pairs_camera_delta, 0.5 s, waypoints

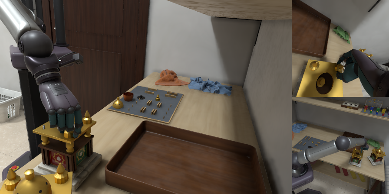R -204 91 554, -8 92 37, 73 31 -61, 14, tips 8 26 124, 22 66 126, 7 44 70, -10 40 63, -22 41 56. Camera 472, 8 -93 -37

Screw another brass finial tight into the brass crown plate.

position x=+1 y=+0 z=+0 rotation rx=-0.6 ry=+0.1 rz=-0.4 grip=-14 thumb thumb_x=+2 thumb_y=+19 thumb_z=-2 index index_x=+1 index_y=-20 index_z=-4 middle middle_x=+0 middle_y=+0 middle_z=-1 ring ring_x=+0 ring_y=+0 ring_z=-1 little little_x=+1 little_y=+0 little_z=-1
